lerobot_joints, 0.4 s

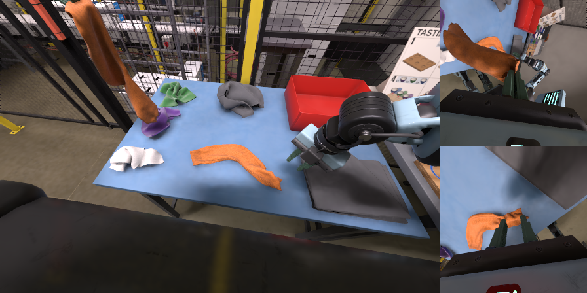R joints 140 47 -121 125 -88 61 -67, 434 -184 113, 11 14 -98, -63 -76 -17, 29. L joints 118 51 -44 62 126 -111 35, 530 351 437, 0 -83 -56, 0 -56 83, 3. Torso joints 406. Base. Head 8 54. Camera 185 11 501, 57 9 -81, 15 -99 0
{"right_j1.pos": 139.9, "right_j2.pos": 47.4, "right_j3.pos": -121.2, "right_j4.pos": 124.5, "right_j5.pos": -88.3, "right_j6.pos": 60.7, "right_j7.pos": -66.7, "right_grip.pos": 26, "left_j1.pos": 118.0, "left_j2.pos": 51.3, "left_j3.pos": -43.8, "left_j4.pos": 61.5, "left_j5.pos": 125.9, "left_j6.pos": -110.9, "left_j7.pos": 35.4, "left_grip.pos": 2, "t1.pos": 405.6, "forward.pos": 0.0, "left.pos": 0.0, "turn_left.pos": 0.0, "pan.pos": 8.5, "tilt.pos": 54.5}

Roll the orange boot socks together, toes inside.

{"right_j1.pos": 139.9, "right_j2.pos": 47.3, "right_j3.pos": -121.2, "right_j4.pos": 124.5, "right_j5.pos": -88.4, "right_j6.pos": 60.7, "right_j7.pos": -66.6, "right_grip.pos": 26, "left_j1.pos": 114.3, "left_j2.pos": 48.2, "left_j3.pos": -43.5, "left_j4.pos": 73.1, "left_j5.pos": 125.6, "left_j6.pos": -99.0, "left_j7.pos": 44.3, "left_grip.pos": 0, "t1.pos": 405.8, "forward.pos": 0.2, "left.pos": 0.0, "turn_left.pos": 0.0, "pan.pos": 8.3, "tilt.pos": 54.5}
